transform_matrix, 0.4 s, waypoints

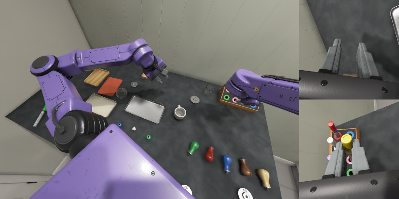R 622 -134 1015, 61 -52 -59, -79 -37 -49, 16. L 474 267 996, 50 -23 -84, -79 27 -55, 30. Base. Head 40 55. Camera 105 48 1406, 44 37 -82, 64 -77 0
right matrix: -0.036 -0.792 0.609 0.622 -0.768 -0.368 -0.524 -0.134 0.640 -0.487 -0.595 1.015; gripper: 0.016
left matrix: -0.350 -0.795 0.496 0.474 -0.935 0.267 -0.233 0.267 0.053 -0.545 -0.837 0.996; gripper: 0.030
base: 0.000 0.000 0.000
head: 0.698 0.960

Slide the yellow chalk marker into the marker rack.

right matrix: -0.052 -0.783 0.620 0.645 -0.749 -0.380 -0.543 -0.128 0.661 -0.493 -0.566 0.993; gripper: 0.000
left matrix: -0.350 -0.794 0.496 0.474 -0.935 0.266 -0.235 0.266 0.054 -0.546 -0.836 0.995
